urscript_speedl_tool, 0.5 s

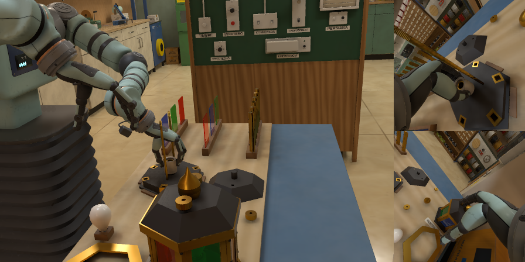R -173 203 608, 0 100 1, 100 0 -5, 81, tips 13 -10 103, 18 89 104, 3 90 105. L -105 422 903, 0 100 0, -99 1 -13, 26, tips 13 -20 104, 17 -58 105, 3 -59 105. Base. Camera 491, -3 35 94, 100 8 0

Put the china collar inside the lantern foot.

speedl(in_tool([0.000, 0.000, 0.000, 0.00, 0.00, 0.00]), a=5) # right
rq_move(0) # right
set_thumb([0.000, 0.000, 0.000]) # right
set_index([0.000, 0.000, 0.000]) # right
set_middle([0.000, 0.000, 0.000]) # right
speedl(in_tool([0.000, 0.000, 0.014, 0.00, 0.00, 0.00]), a=5) # left
rq_move(219) # left
set_thumb([0.000, 0.000, 0.000]) # left
set_index([0.000, 0.000, 0.000]) # left
set_middle([0.000, 0.000, 0.000]) # left
set_base([0.000, 0.000, 0.000])
